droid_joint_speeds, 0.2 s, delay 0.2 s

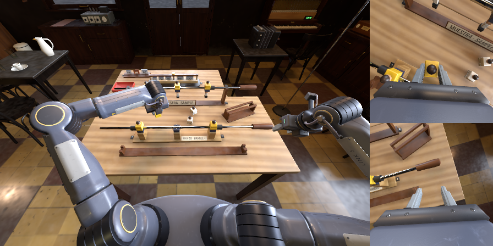R joints 97 52 121 110 105 -87 31, 394 -421 217, 42 -7 -91, -17 -99 0, 49. L joints 22 51 63 92 94 -79 80, 574 153 146, 39 17 -91, 38 -92 0, 33. Torso joints 485. Base. Head 0 50. Camera 49 -1 674, 64 0 -77, 0 -100 0

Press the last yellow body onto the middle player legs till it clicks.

[0.00, 0.00, 0.00, 0.00, 0.00, 0.00, 0.00, 0.55, -0.30, -0.04, 0.12, 0.22, 0.16, -0.03, -0.13, 0.80, 0.000, 0.000, 0.000, 0.00, 0.00, 0.00]
